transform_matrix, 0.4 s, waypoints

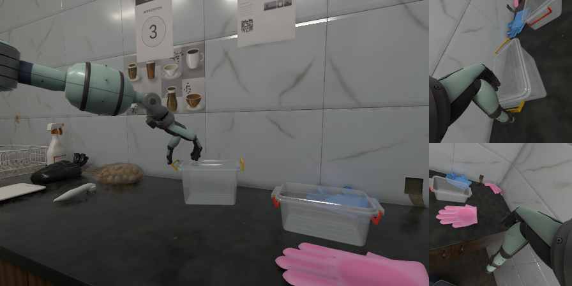R 444 73 1152, 0 0 -100, 100 0 0, 96, tips 15 -12 123, 21 106 124, 4 106 125, -13 107 122. L 461 729 1000, 5 36 -93, -100 6 -4, 71, tips 20 2 124, 16 -88 124, 4 -79 125, -12 -80 122. Camera 298 60 1117, 38 92 -9, 93 -38 -1
right matrix: 0.001 1.000 0.003 0.444 1.000 -0.001 0.002 0.073 0.002 0.003 -1.000 1.152; gripper: 0.096; thumb: 0.015 -0.012 0.123; index: 0.021 0.106 0.124; middle: 0.004 0.106 0.125; ring: -0.013 0.107 0.122
left matrix: -0.040 -0.998 0.054 0.461 -0.932 0.057 0.357 0.729 -0.359 -0.035 -0.933 1.000; gripper: 0.071; thumb: 0.020 0.002 0.124; index: 0.016 -0.088 0.124; middle: 0.004 -0.079 0.125; ring: -0.012 -0.080 0.122

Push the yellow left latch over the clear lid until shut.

right matrix: 0.001 1.000 0.002 0.444 1.000 -0.001 0.002 0.073 0.002 0.002 -1.000 1.152
left matrix: -0.030 -0.998 0.051 0.460 -0.937 0.046 0.346 0.733 -0.347 -0.038 -0.937 0.979; gripper: 0.073; thumb: 0.019 0.004 0.124; index: 0.017 -0.089 0.124; middle: 0.004 -0.080 0.126
